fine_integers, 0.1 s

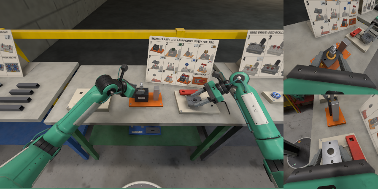R 565 -293 883, 2 74 -67, 100 -3 0, 58. L 609 17 925, 54 -60 -60, -74 -67 0, 54. Base. Head 0 46. Camera 136 -3 1373, 69 0 -72, 0 -100 0
56500,-29332,88344,-17517,-17093,-7821,5782,60930,1680,92459,23060,-10169,11559,5362,0,0,0,0,8016

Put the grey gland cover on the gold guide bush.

57110,-25607,91823,-17351,-17088,-7859,4779,59895,6078,92768,23465,-9621,11745,5362,-9,12,-2,-6,8017
